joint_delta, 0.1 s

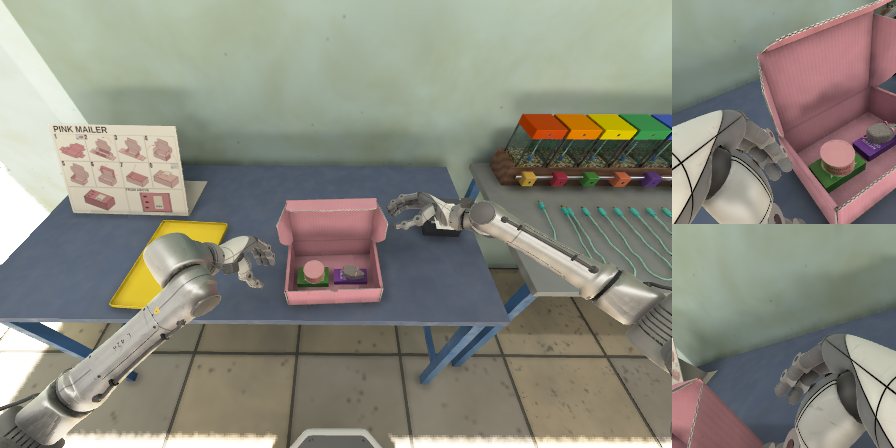R joints 32 51 -42 94 102 -25 29, 669 -163 165, -10 90 -42, 100 9 -4, 48, tips 13 19 134, 25 83 135, 7 83 135, -11 84 131. L joints 7 39 -30 132 28 -72 50, 503 175 143, -5 -34 -94, -99 14 0, 48, tips 13 -19 134, 25 -83 136, 6 -84 136, -11 -84 131. Torso joints 832. Base. Head 0 48. Camera 134 0 729, 67 0 -74, 0 -100 0

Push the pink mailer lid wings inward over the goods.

R500500500499500500500499t500500500i500500500m500500500r500500500 L461539580478633596471501t499501500i500501500m500500500r500500500 B500500500 E501500
